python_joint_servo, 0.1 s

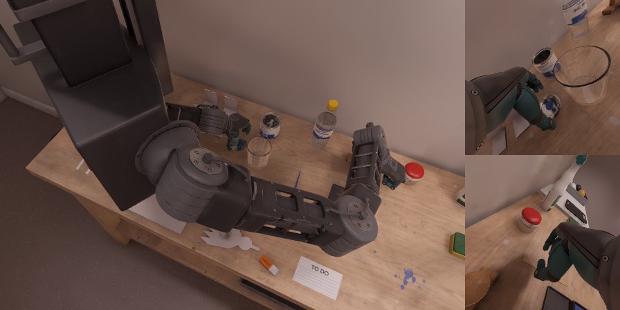R joints 56 39 -77 71 -151 75 -82, 638 -359 42, 0 -1 -100, 56 -83 1, 12, tips 17 27 106, 18 66 108, 6 43 74, -10 40 66. L joints 0 18 -55 119 -27 -92 70, 348 44 41, 2 1 -100, -96 -28 -2, 78, tips 15 0 125, 21 -93 126, 4 -93 126, -12 -94 122. Torso joints 501. Base. Camera -51 -496 979, 31 44 -84, 82 -57 0
right.servo_j([0.977, 0.684, -1.338, 1.234, -2.632, 1.317, -1.428])
right.gripper.move(0.012)
right.move_thumb(0.017, 0.027, 0.106)
right.move_index(0.018, 0.066, 0.108)
right.move_middle(0.006, 0.043, 0.074)
right.move_ring(-0.010, 0.040, 0.066)
left.servo_j([-0.005, 0.310, -0.964, 2.080, -0.466, -1.612, 1.223])
left.gripper.move(0.078)
left.move_thumb(0.015, 0.000, 0.125)
left.move_index(0.021, -0.093, 0.126)
left.move_middle(0.004, -0.093, 0.126)
left.move_ring(-0.012, -0.094, 0.122)
torso.move(0.501)
base.move(0.000, 0.000, 0.000)

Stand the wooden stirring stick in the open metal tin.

right.servo_j([0.971, 0.672, -1.341, 1.232, -2.639, 1.327, -1.406])
right.gripper.move(0.013)
left.servo_j([-0.010, 0.274, -0.983, 2.157, -0.498, -1.719, 1.189])
